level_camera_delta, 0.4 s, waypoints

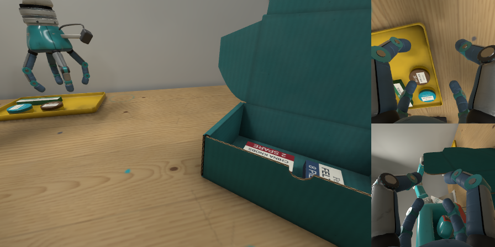R 358 -90 153, -82 10 57, -36 67 -64, 46, tips 0 -30 123, 29 0 124, 0 30 123, -29 0 123. L -312 106 410, 0 100 0, 73 0 -68, 80, tips 0 47 123, 47 0 123, 0 -47 123, -46 0 123. Base. Head 32 29. Camera 200, 0 48 88, 100 0 0

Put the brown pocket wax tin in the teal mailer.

R500500500500500500501t500500500i500500500m500500500r500500500 L420519530500482501499t500500500i500500500m500500500r499500500 B500500500
